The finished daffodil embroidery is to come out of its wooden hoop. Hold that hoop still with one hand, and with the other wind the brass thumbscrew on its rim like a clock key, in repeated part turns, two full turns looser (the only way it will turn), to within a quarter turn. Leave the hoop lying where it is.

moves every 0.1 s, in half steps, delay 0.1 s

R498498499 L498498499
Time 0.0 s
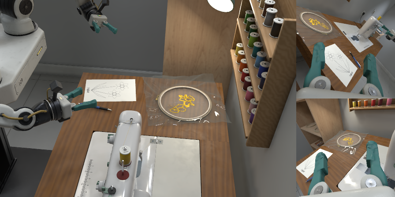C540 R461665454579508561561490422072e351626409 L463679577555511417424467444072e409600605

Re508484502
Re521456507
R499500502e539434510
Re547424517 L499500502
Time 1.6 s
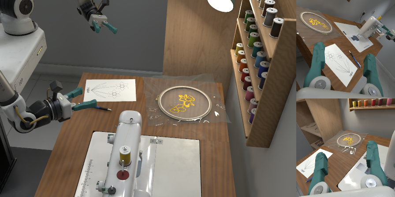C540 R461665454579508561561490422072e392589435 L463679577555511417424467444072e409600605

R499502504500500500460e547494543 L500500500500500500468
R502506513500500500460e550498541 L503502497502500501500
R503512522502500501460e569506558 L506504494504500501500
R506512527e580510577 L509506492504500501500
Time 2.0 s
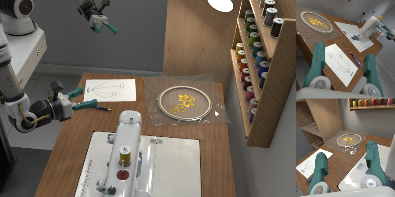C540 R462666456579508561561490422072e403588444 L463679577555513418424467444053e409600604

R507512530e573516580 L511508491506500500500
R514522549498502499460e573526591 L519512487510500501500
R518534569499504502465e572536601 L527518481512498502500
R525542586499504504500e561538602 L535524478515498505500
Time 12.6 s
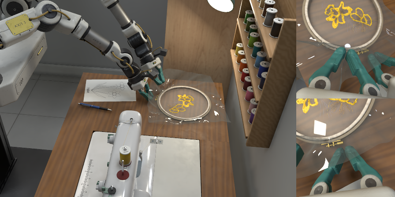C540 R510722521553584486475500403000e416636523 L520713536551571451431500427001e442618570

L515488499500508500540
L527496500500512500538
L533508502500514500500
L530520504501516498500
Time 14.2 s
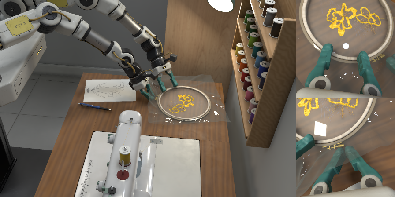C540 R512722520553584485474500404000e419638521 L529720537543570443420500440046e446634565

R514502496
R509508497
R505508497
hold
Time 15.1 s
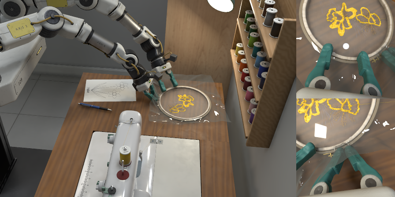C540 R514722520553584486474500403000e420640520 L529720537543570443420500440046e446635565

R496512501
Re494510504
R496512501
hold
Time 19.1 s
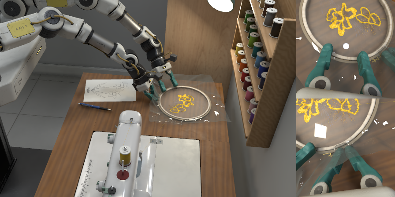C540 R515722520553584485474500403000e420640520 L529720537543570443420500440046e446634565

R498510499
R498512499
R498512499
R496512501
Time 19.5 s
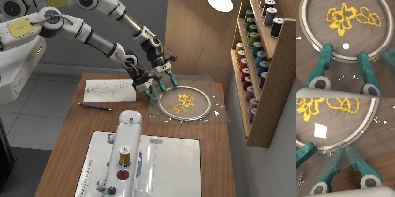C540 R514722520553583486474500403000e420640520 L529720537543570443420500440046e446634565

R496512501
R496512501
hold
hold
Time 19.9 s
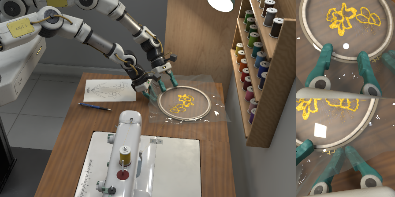C540 R513723520553583485474500403000e419640521 L529720537543570443420500440046e446634565

hold
hold
hold
R500500500
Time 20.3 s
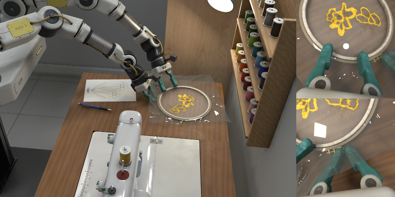C540 R513723520553583485474500403000e419640521 L529720537543570443420500440046e446634565

R498492499
R503488499
R508488496
R512500495
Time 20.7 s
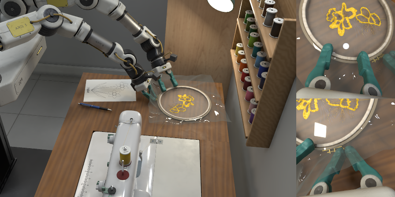C540 R513722520553584485474500403000e419638521 L529720537543570443420500440046e446634565

R510510495
R507510498
R504508499
hold
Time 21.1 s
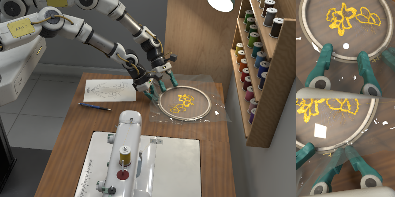C540 R515722520553584485474500403000e420640520 L529720537543570443420500439046e446634565

R502510501
R500512500
R498512499
R497512501
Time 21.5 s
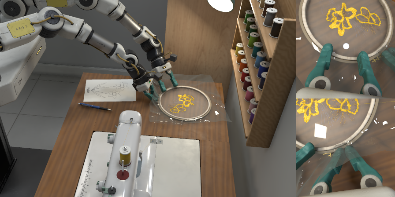C540 R514722520553584486474500403000e420640520 L529720537543570443420500439046e446635565

R497512501
R497514501
R497514501
hold
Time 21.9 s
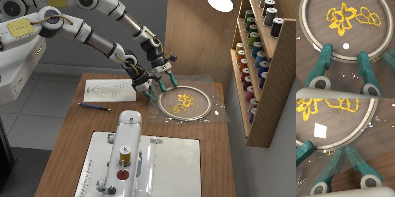C540 R514723520553583485474500404000e419640521 L529720537543570443420500439046e447635565

hold
hold
hold
R497502501
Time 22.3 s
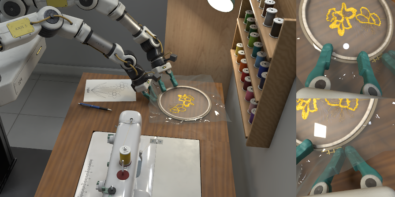C540 R513723520553583485474500404000e419640521 L529720537543570443420500439046e446635565

R496494501
R503488499
R509488497e503504499
R512498495
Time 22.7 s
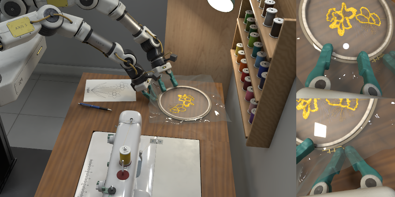C540 R514721520553584485474500404000e419639521 L529720537543570443420500439046e446634565

R509510497
R507508498
R503508499
hold
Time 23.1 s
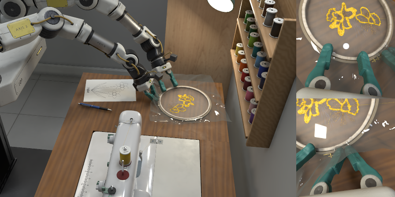C540 R515722519553584485474500404000e420640520 L529720537543570443420500439046e446634565

R500510500
R498512499
R496512501
R496514501
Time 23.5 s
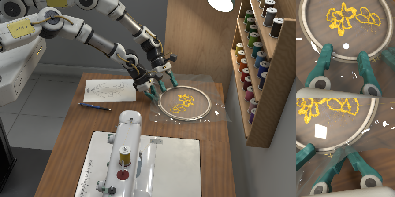C540 R515722520553583486474500403000e420640520 L529720537543570443420500439046e446635565

R496512501
R496512501
R497512501
hold
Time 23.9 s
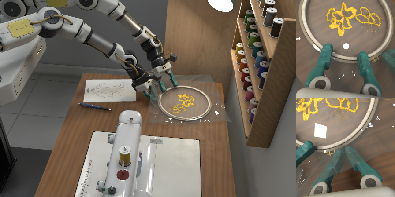C540 R514723520553583486474500404000e419640521 L529720537543570443420500439046e446634565

R500510500
hold
hold
hold
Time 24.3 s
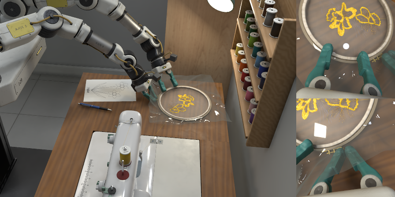C540 R513723520553583485474500404000e419640521 L529720537543570443420500439046e446635565

hold
hold
hold
hold
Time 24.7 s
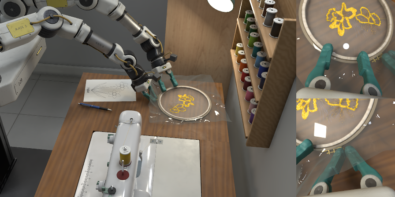C540 R513723520553583485474500404000e419640521 L529720537543570443420500439046e446635565

R498500499
R491492501
R475486505501500498500
R460484508499500496500
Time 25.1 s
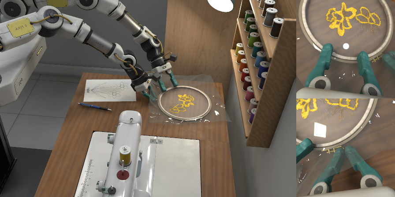C540 R512722520553584486474500404000e417637522 L529720537543570443420500440046e446634565

R444480509496500492500
R433472506497500491540 L494510500
R430460501497500489540 L486478504
R435450494497500489540 L476442509502500501520
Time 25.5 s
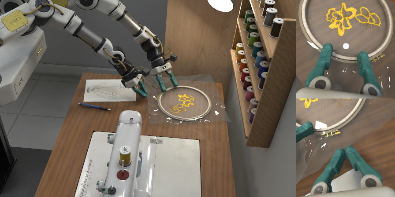C540 R499716522559580485474500403007e406628529 L529720537543570443420500440046e446632565

R437440488495500488540 L466412514
R442438483495502488535 L451408520
R457448482497502491500 L441416525e462410521
R473464485498500493500 L441430525e459422522
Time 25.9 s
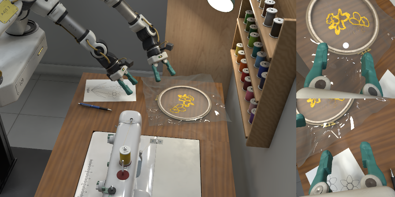C540 R489706520564575483474500403066e394617531 L522704541543570444420501439066e440613568

R489482490 L461458517
L484482505
R499498497
hold
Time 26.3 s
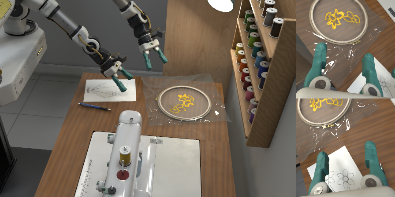C540 R487703518566573483474500403066e392615531 L516697544543570444420500439066e436607570

hold
hold
L496498499
hold
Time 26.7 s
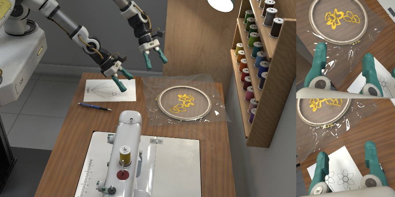C540 R487703518566573482474500403066e392615531 L516697544543570443420500440066e436607570

hold
hold
hold
hold
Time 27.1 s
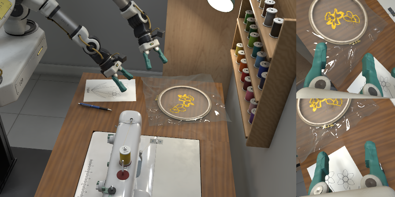C540 R487703518566573482474500403066e392615531 L516697544543570443420500440066e436606570

hold
hold
hold
hold
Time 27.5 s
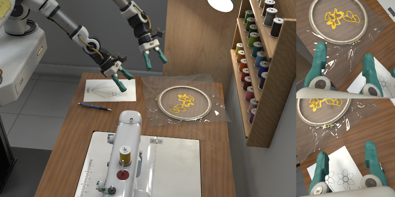C540 R487703518566573482474500403066e392615531 L516697544543570443420500440066e436606570

done
